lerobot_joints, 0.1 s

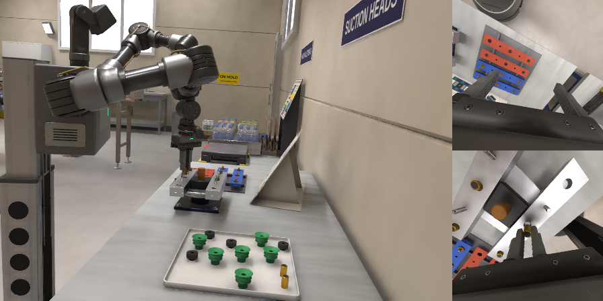R joints 108 2 -105 111 -70 12 69, 421 -15 134, 0 0 -100, -76 -65 0, 14. L joints -26 138 30 104 -73 39 134, 462 432 325, 0 0 -100, 0 100 0, 110. Torso joints 699. Base. Camera 328 -1397 450, 17 97 -18, 98 -16 7
{"right_j1.pos": 108.2, "right_j2.pos": 1.7, "right_j3.pos": -105.1, "right_j4.pos": 110.9, "right_j5.pos": -70.0, "right_j6.pos": 11.8, "right_j7.pos": 68.6, "right_grip.pos": 13, "left_j1.pos": -26.1, "left_j2.pos": 137.9, "left_j3.pos": 30.4, "left_j4.pos": 104.0, "left_j5.pos": -72.5, "left_j6.pos": 39.0, "left_j7.pos": 134.0, "left_grip.pos": 100, "t1.pos": 699.5, "forward.pos": 0.0, "left.pos": 0.0, "turn_left.pos": 0.0}

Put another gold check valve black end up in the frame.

{"right_j1.pos": 108.2, "right_j2.pos": 1.7, "right_j3.pos": -106.2, "right_j4.pos": 111.1, "right_j5.pos": -69.0, "right_j6.pos": 11.4, "right_j7.pos": 68.6, "right_grip.pos": 0, "left_j1.pos": -26.1, "left_j2.pos": 137.9, "left_j3.pos": 30.4, "left_j4.pos": 104.1, "left_j5.pos": -72.5, "left_j6.pos": 38.9, "left_j7.pos": 134.1, "left_grip.pos": 100, "t1.pos": 700.1, "forward.pos": 0.0, "left.pos": 0.0, "turn_left.pos": 0.0}
